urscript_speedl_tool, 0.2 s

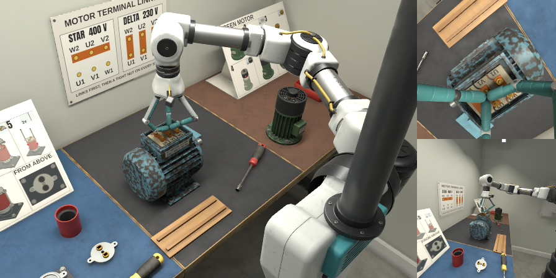R -75 742 889, 0 100 0, -92 0 39, 4, tips 0 -8 164, 7 3 168, -8 4 167. Base. Camera 947, 3 65 76, 100 -5 0

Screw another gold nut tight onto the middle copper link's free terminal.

speedl(in_tool([0.000, 0.006, 0.030, 0.00, 0.00, 0.00]), a=5)
rq_move(255)
set_thumb([0.000, -0.006, 0.003])
set_index([0.000, 0.000, 0.000])
set_middle([0.000, 0.000, 0.000])
set_base([0.000, 0.000, 0.00])
